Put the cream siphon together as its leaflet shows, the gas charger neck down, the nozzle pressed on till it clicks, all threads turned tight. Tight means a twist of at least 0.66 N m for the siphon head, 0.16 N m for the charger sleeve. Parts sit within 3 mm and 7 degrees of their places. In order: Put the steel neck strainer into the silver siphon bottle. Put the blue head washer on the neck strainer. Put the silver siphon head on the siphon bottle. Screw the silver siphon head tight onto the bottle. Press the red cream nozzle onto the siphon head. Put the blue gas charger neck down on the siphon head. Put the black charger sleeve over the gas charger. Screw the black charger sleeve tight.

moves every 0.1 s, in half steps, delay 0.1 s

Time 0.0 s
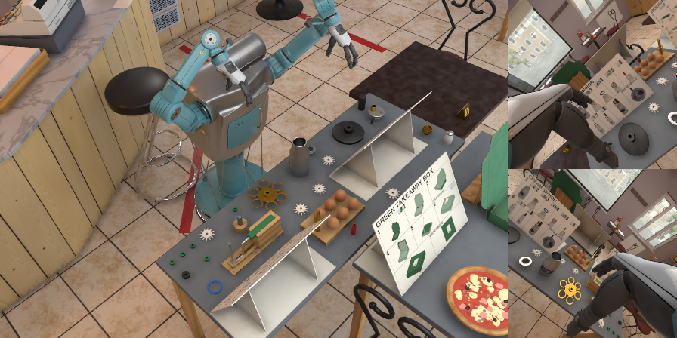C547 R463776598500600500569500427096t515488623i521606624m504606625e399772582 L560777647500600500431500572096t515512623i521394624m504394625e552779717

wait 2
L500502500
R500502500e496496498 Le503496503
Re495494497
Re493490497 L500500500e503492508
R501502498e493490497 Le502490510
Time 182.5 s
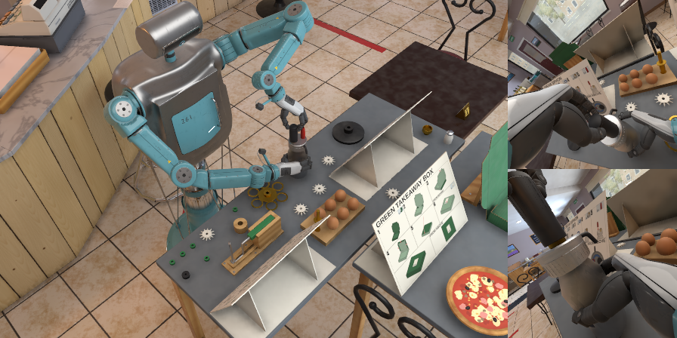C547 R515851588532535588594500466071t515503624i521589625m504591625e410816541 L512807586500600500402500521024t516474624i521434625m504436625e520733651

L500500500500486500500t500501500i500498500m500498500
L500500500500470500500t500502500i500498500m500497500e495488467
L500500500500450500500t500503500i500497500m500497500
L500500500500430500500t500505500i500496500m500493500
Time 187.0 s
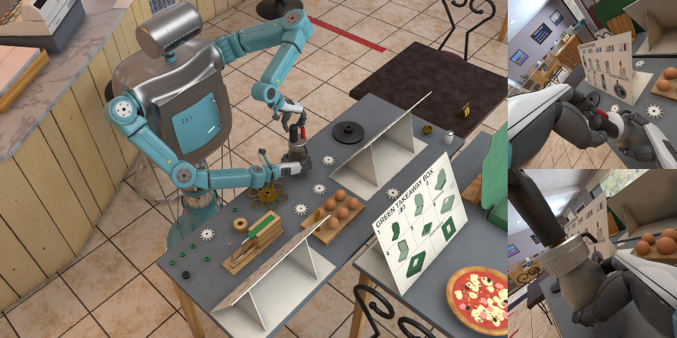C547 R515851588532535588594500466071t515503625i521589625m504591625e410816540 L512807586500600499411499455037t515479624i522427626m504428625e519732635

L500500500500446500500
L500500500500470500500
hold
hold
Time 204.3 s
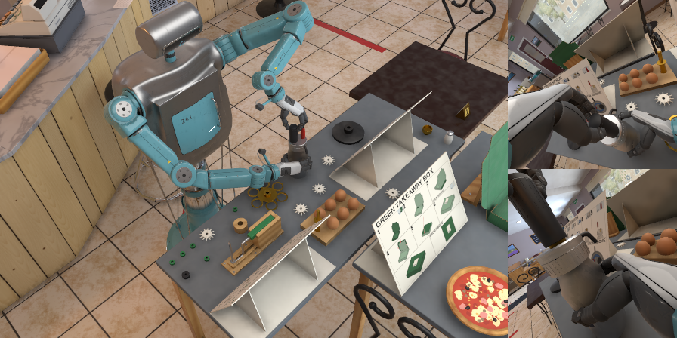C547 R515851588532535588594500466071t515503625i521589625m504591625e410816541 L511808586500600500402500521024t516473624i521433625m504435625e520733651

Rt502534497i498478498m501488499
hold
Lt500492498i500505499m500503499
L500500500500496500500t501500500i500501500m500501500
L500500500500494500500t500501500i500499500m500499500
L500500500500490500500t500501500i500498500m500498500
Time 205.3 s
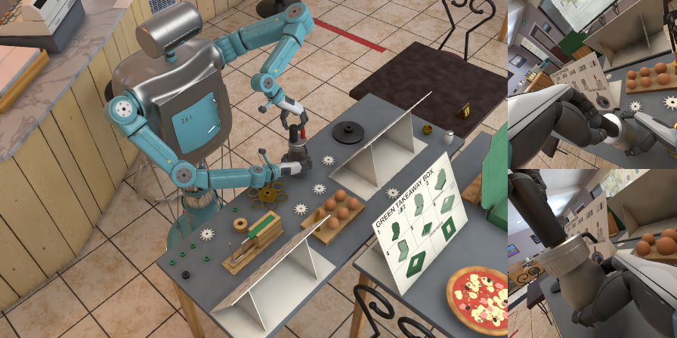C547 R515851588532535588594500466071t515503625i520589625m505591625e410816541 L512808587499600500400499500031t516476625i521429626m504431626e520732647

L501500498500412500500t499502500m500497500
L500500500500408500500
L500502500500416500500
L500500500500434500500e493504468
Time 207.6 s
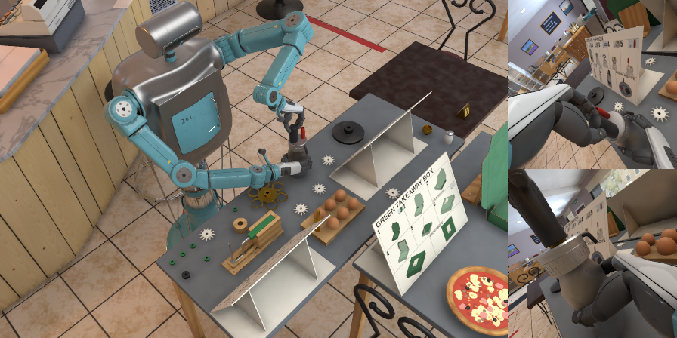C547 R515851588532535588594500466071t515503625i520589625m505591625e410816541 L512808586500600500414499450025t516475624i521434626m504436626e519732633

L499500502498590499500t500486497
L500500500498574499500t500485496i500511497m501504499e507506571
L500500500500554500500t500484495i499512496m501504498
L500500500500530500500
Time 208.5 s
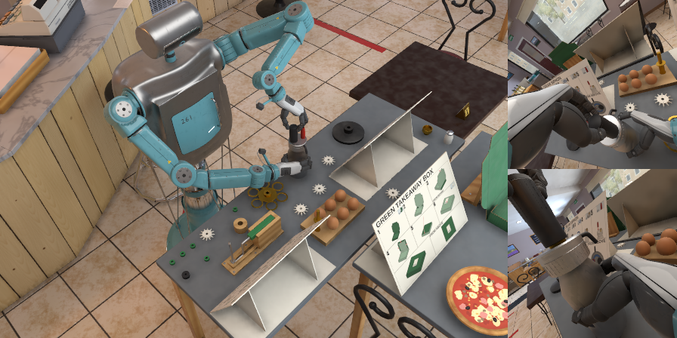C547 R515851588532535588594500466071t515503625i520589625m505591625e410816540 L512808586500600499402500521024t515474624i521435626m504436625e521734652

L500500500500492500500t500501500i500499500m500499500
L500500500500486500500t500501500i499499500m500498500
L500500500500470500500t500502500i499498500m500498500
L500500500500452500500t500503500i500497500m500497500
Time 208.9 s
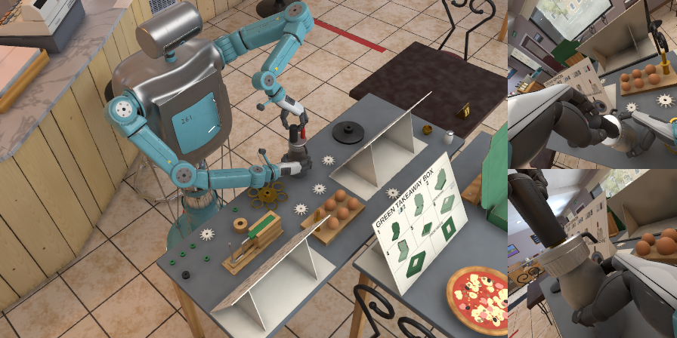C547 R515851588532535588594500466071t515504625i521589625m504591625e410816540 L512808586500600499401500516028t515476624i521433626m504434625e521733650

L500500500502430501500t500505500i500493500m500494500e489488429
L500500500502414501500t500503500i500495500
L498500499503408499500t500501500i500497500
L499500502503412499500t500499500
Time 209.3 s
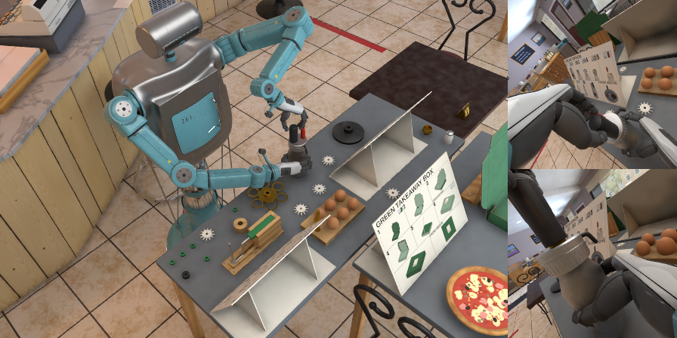C547 R515851588532535588594500466071t515504625i521589625m504591625e410816541 L512808586500600500405499470038t515480624i521427626m504429625e519732638

L500500500500426500500i500501500
L500500500500446500500e494502475
L500500500500470500500
hold
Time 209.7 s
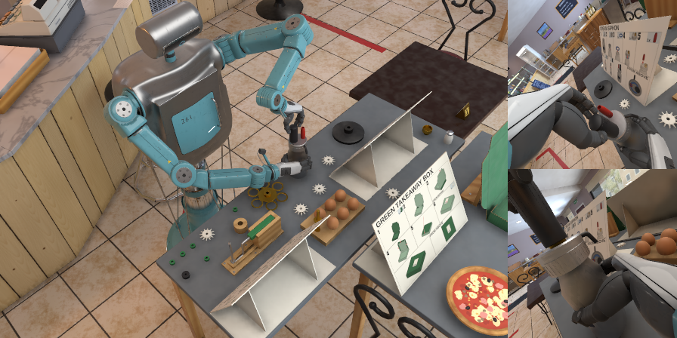C547 R515851588532535588594500466071t515504625i521589625m504591625e410816541 L512808586500600500433500425037t515479624i521427626m504427625e518734629

hold
hold
hold
Lt500495500i500507500m500505500
L501500498500502500500
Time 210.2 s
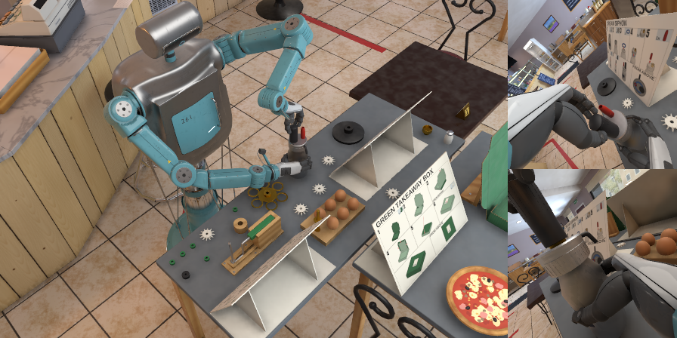C547 R515851588532535588594500466071t515504625i521589625m504591625e410816541 L512808586500600500437500423037t515479624i521428626m504428625e518733629

L501500498500504500500i500507499m500505500
L501500498500504500500t500501500i500505499m500505500
L500500500500506500500i500502499m500505500
L500500500500506500500m500505500
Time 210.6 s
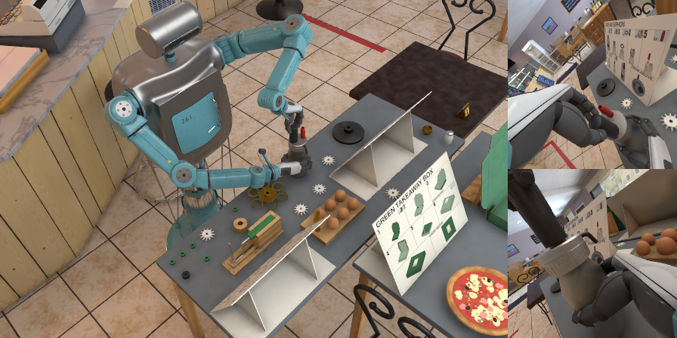C547 R515851588532535588594500466071t515504625i521589625m504591625e410816541 L512808586500600500435500424028t515477625i521434626m504434625e518733629

L500500500500510500500i500501500m500505500
L500500500500516500500t500495499i500503499m500500499
L500500500500528500500t500489498i500507499m500501499
L500500500500542500500t500483496i499510497m500503498
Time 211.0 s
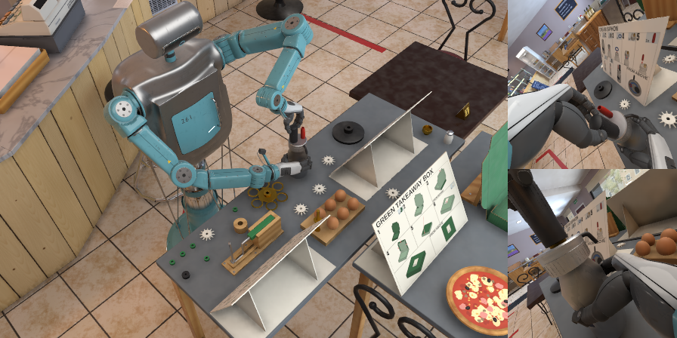C547 R515851588532535588594500466071t515504625i521589625m504591625e410816541 L512808586500600500428500431027t516477624i521434625m504436625e518733629

L500500500500564500500t500487497
L500500500500582500500t500490498i499508498
L500500500500590500500e511496567
L500500500500588500500t500489498i500508498
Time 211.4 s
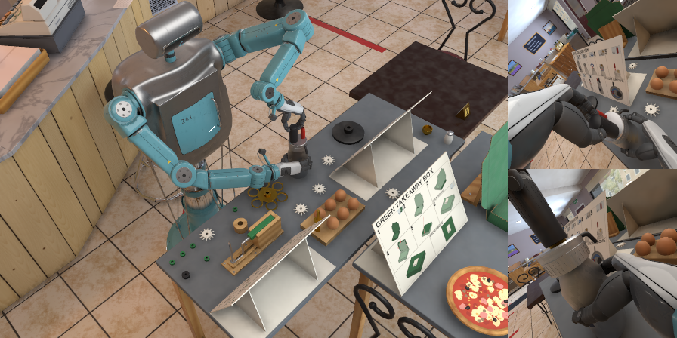C547 R515851588532535588594500466071t515504625i521589625m504591625e410816541 L512808586500600501404500472025t516475624i521434625m504436625e519733636

L498500499500574500500t500487497i500510497
L499500502499554502500t500485496m501505498e504506559
L499500502499530502500t500488497i500509497m501504498
Lt500491498i499507498m500503499
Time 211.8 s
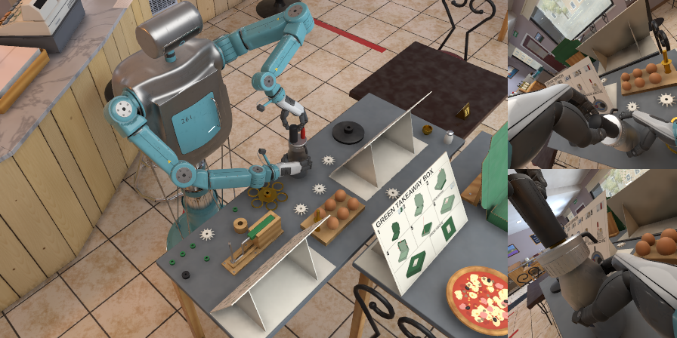C547 R515851588532535588594500466071t515504625i521589625m504591625e410816541 L512808586500600500402500519024t516475624i521435625m504436625e521733649

L498500499500502500500
hold
L500500500
L500500500500498500500t500495499i500504499m500502499
L500500500500496500500t501500500i501500500m501500500
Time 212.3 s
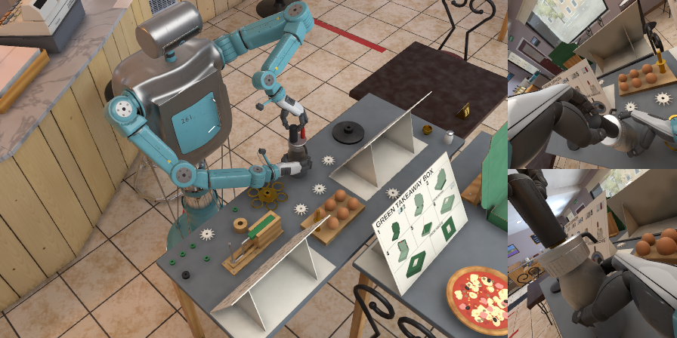C547 R515851588532535588594500466071t515504625i521589625m504591625e410816541 L512808586500600500402500521025t515475624i521434625m504436625e521733651

L500500500500494500500t500501500i500499500m500499500
L500500500500490500500t500502500i500498500m500498500
L500500500500478500500t500502500i499498500m500498500
L500500500500462500500t500503500i500497500m500497500
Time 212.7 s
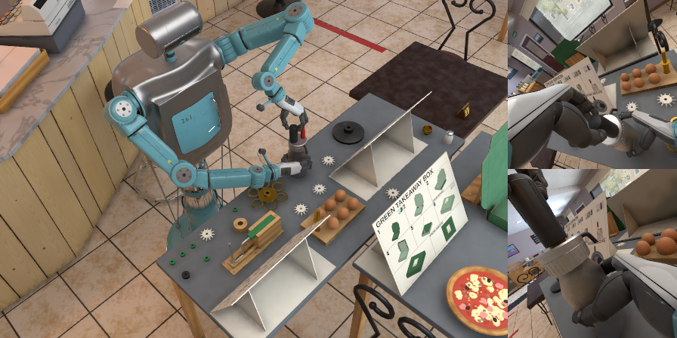C547 R515851588532535588594500466071t515504625i521589625m504591625e410815541 L512808586500600500401500515029t515477624i521432625m504434625e521733650

L500500500500442500500t500503500i500496500m500494500
L500500500500422500500t500502500m500494500e490492431
L500500500500410500500
L500500500500408500500
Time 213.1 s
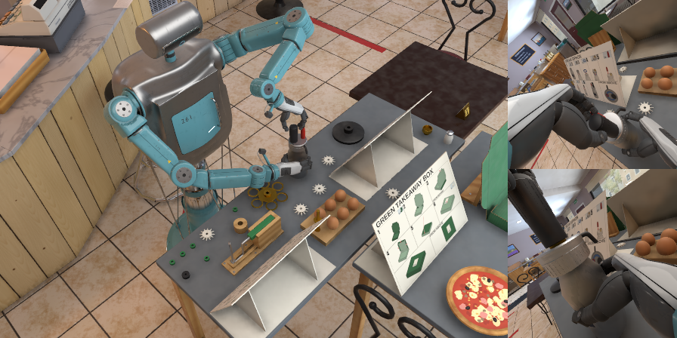C547 R515851588532535588594500466071t515504625i521589625m504591625e410816541 L512808586500600500405500470037t515479624i521428625m504428625e520733639

L500500500500418500500
L500500500501434498500e492500465
L500500500501458498500e489486477
L500500500500482500500
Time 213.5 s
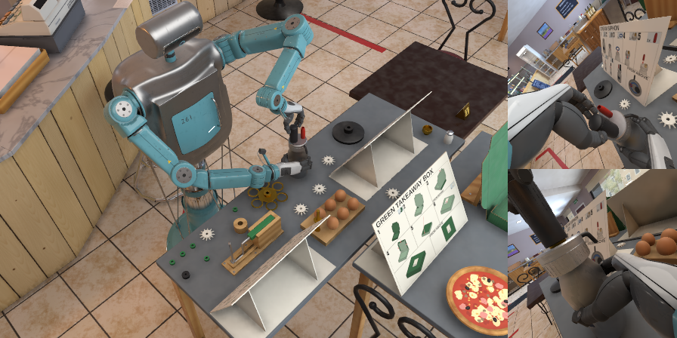C547 R515851588532535588594500466071t515504625i521589625m504591625e410816540 L512808586500600500433500425037t515480624i521428625m504427625e518734630

hold
hold
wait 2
Lt500495500i500505500m500505500
L501500498500502500500
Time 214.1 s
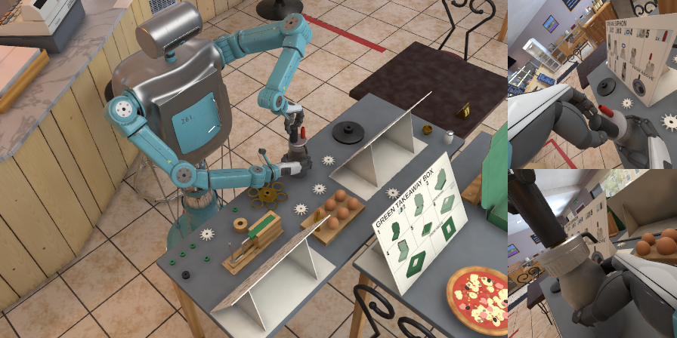C547 R515851588532535588594500466071t515504625i521589625m504591625e410816541 L512808586500600500437500423037t515480624i521428625m504427625e517732628

Lt500495500i500505500m500505500
Rt502533497i499478498 L501500498500504500500t500496500i500506500m500505500
L500500500500506500500t500501500i500503500m500505500
L500500500500506500500i500500499m500505500
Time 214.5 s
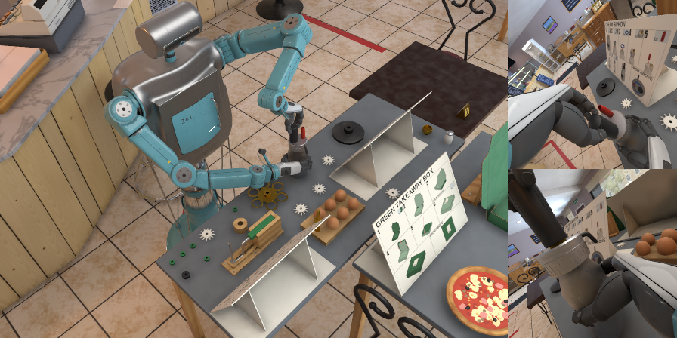C547 R515851588532535588594500466071t515504625i521589625m504591625e410816541 L512808586500600500435500424028t515475624i521433626m504433625e517732628

L500500500500510500500t500497499i500504499m500501499
L500500500500516500500t500489498i500507498m500501499
L500500500500528500500t501486497i500509498m500502498
L500500500500542500500
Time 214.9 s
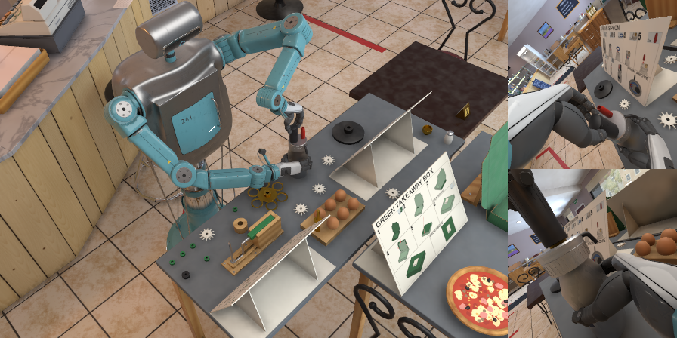C547 R515851588532535588594500466071t515504625i521589625m504591625e410816541 L512808586500600500430500429026t516476624i521434625m504435625e517732629

L500500500500564500500
L500500500500582500500i499509498m501503499
L500500500500590500500t500488497m501504499e510494564
L500500500500588500500t500486497i499510497
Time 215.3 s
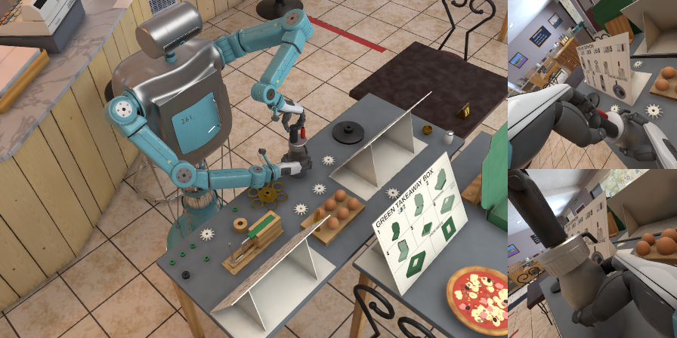C547 R515851588532535588594500466071t515504625i521589625m504591625e410816541 L512808586500600500407500464025t516474624i522434625m504435625e519731636

L500500500500574500500t500484496i499511497
L500500500500554500500m500505499
L500498500500530500500t501484496
hold
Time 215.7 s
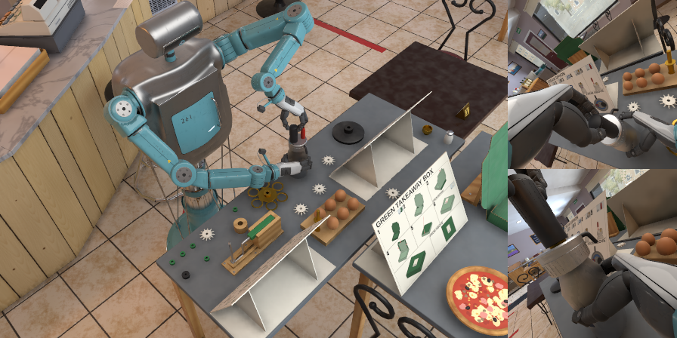C547 R515851588532535588594500466071t515504625i521589625m504591625e410815541 L512808586500600500401500516025t515474624i521435625m504435625e520732649

hold
hold
L500500500500498500500t500492498i500506498m500502499
L500500500500496500500t500499500i500500501m500501500
L500500500500492500500t500501500i500499500m500499500
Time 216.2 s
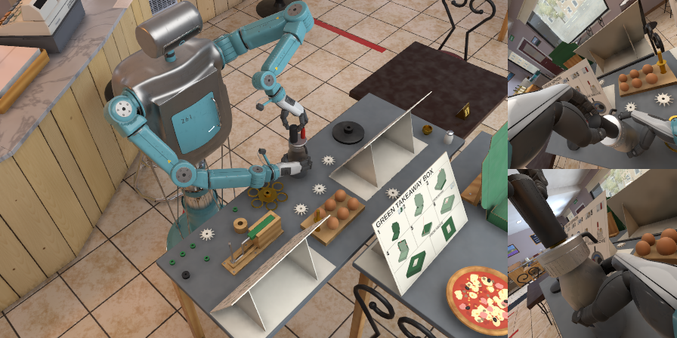C547 R515851588532535588594500466071t515504625i521589625m504591625e410815541 L512808586500600500402500521025t515474624i521434625m504435625e521733651

L500500500500486500500t500501500i500498500m500498500
L500500500500470500500t500502500i500498500m500497500
L500500500500452500500t500502500i500497500m500497500
L500500500500430500500t500505500i500495500m500494500
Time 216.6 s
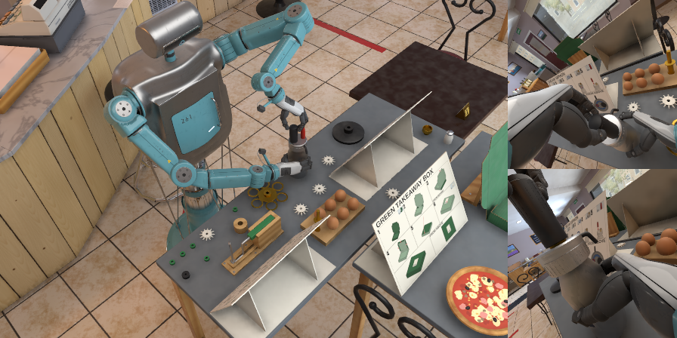C547 R515851588532535588594500466071t515504625i521589625m504591625e410815541 L512808586500600500401500513029t515476624i522432626m504434626e520732647

L500500500500416500500t500503500
L500500500500410500500t500501500e490504436
L500500500500410500500
L499500502500426500500
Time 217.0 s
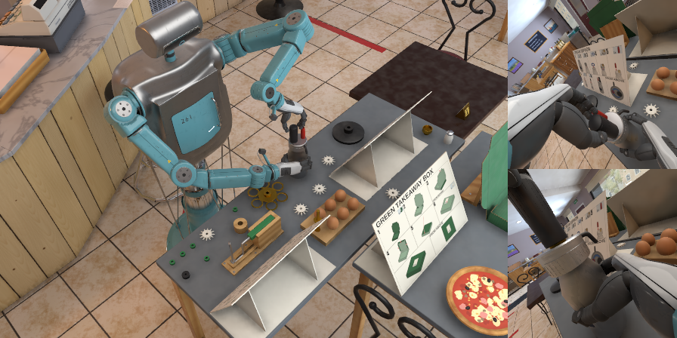C547 R515851588532535588594500466071t515504625i521589625m504591625e410815541 L512808586500600500411500455038t515480624i522427626m504428626e519733634

L500500500500446500500e492498474
L500500500500470500500
hold
hold
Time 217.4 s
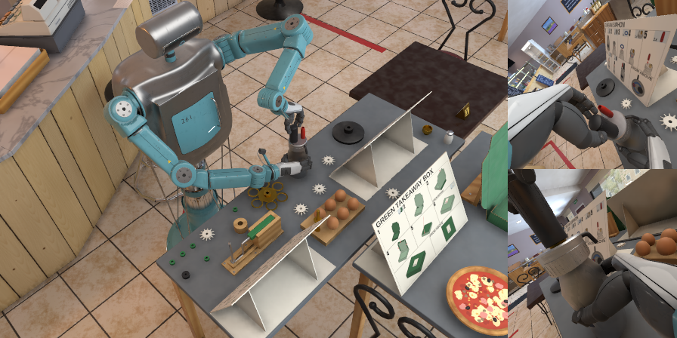C547 R515851588532535588594500466071t515504625i521589625m504591625e410816541 L512808586500600500436500423037t515479624i522427626m504427626e518733628

hold
hold
Lt500494500i499507500m500506500
L502500501500502500500
L502500501500504500500t500494500i500507500m500506500
